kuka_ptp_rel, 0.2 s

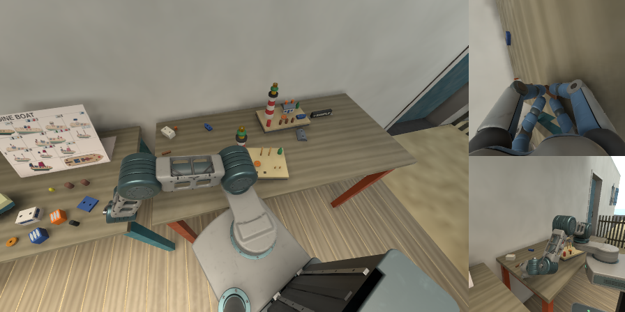R joints 15 -85 67 85 65 36 -56, 569 157 26, 57 -59 -57, 23 78 -58, 17, tips 0 -16 158, 20 0 158, 0 20 158, -16 0 157. Torso joints 592. Base. Head -35 54. Camera -1 121 754, 48 -34 -81, -58 -82 0

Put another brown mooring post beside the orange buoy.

PTP_REL {A1 0.52, A2 -0.63, A3 -1.32, A4 0.92, A5 0.20, A6 0.12, A7 -0.14}
GRIP(13.9)
